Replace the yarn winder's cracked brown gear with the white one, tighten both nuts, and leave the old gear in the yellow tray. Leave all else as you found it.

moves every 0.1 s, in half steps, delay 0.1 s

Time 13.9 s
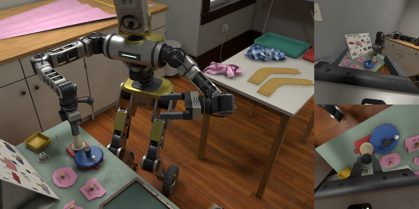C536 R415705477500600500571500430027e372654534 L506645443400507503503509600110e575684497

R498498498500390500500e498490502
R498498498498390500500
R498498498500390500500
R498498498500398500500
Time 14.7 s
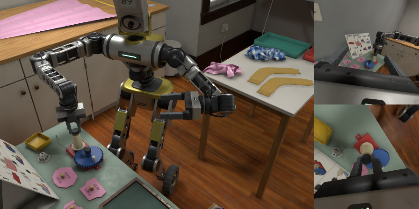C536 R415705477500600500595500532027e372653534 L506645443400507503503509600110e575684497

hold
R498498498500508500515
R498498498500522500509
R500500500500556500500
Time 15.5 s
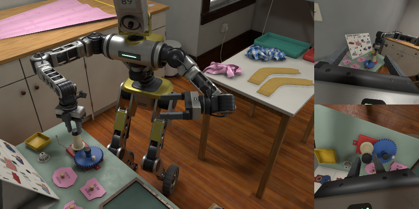C536 R415705476500600500589500455036e372653534 L506645443400507503503509600110e575684497

R500500500500610500500
R500500500500612500500
R500500500500612500500
R500500500500610500500
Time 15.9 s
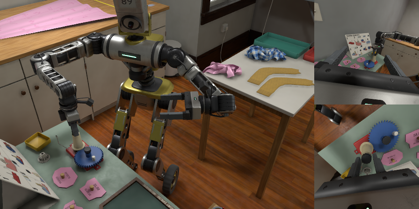C536 R415705476500600500528500404036e372654534 L505645443400507503503509600110e575684497

R500500500498610500500
R500500500500610500500
R500500500500610500500
R500500500500610500500e498494502
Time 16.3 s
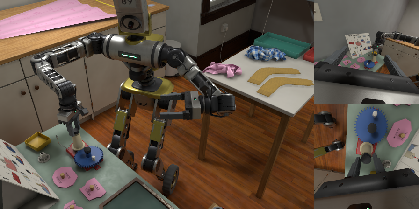C536 R415705476500600500450500414036e372654534 L505645443400507503503509600110e575684497

R500500502500610500500
R500498500500612500500
R500500500500612500500
R500500500500610500500
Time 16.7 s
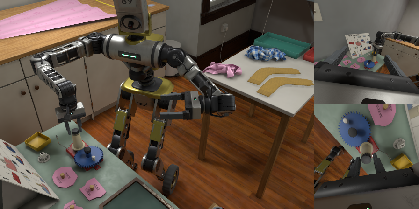C536 R415705476500600500402500478036e372654535 L506645443400507503503509600110e575684497

R500500500500610500500
R500500500500610500500
R500500500500610500500
R500500500502610500500
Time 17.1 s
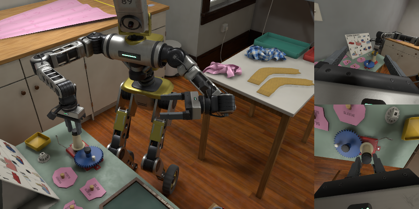C536 R415705476500600500417500556036e372654535 L505645443400507503503509600110e575684497

R500500500502606500500
R500500500500578500500
R500500500500542502464
R500500500500512500500
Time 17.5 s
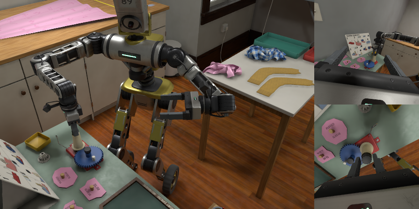C536 R415705477500600500460500592036e372655534 L505645443400507503503509600110e575684497

R500500500500488500500
R500500500500448500500
R500500500500408500500
R500500500500390500500
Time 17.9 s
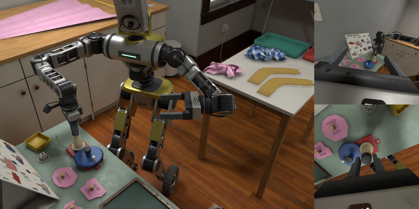C536 R415705476500600500431500572027e372655534 L506645443400507503503509600110e575684497

R500500500500388500500
R500500500500386500500
R498500500500386500500
R498500500500386500500
